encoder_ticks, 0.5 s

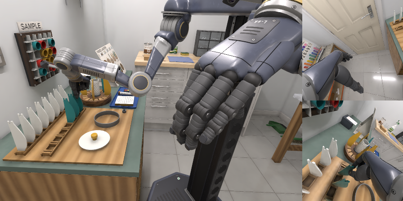R joints -19 48 48 70 -72 -98 85, 506 -381 122, 6 -3 -100, -46 -89 0, 0, tips 15 40 124, 16 54 126, 6 44 71, -10 40 63, -21 39 57. L joints 86 79 -49 127 83 -99 33, 361 312 358, 0 0 -100, -100 0 0, 96, tips 15 12 123, 21 -106 124, 4 -106 125, -13 -107 122, -28 -104 102. Torso joints 651. Base. Camera 537 449 485, -43 -79 -44, -89 46 5
1836,2598,2593,2840,1230,933,3010,0,15,40,124,16,54,126,6,44,71,-10,40,63,-21,39,57,3031,2952,1490,3493,2998,923,2421,96,15,12,123,21,-106,124,4,-106,125,-13,-107,122,-28,-104,102,651,0,0,2048

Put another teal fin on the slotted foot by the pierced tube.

1781,2571,2590,2979,1234,915,2860,0,16,50,121,17,45,123,6,44,66,-10,40,59,-21,39,53,3031,2953,1491,3493,2999,923,2421,96,15,12,123,21,-106,124,4,-106,125,-13,-107,122,-28,-104,102,651,0,0,2048
